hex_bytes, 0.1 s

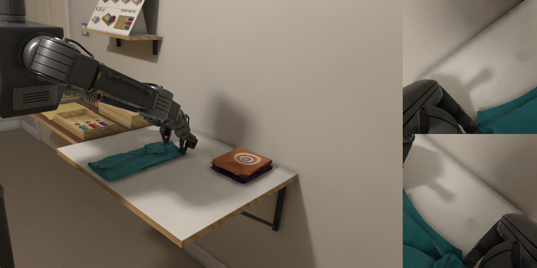R -33 590 1338, -12 99 8, 66 2 75, 0, tips 13 29 105, 14 42 105, 5 37 53, -8 35 48, -18 34 44. L -123 589 1441, 9 99 -11, -70 -2 -72, 0, tips 13 -32 105, 14 -44 106, 5 -38 53, -8 -34 48, -18 -35 43. Base. Camera 1385, 2 35 94, 100 -7 0

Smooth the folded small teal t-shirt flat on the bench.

8067FB7EE80080480FFFF8008008008008008008008008007F48107F48008008007FE8057F38037F581EFFF800800800800800800800800800800800800800800800800800800
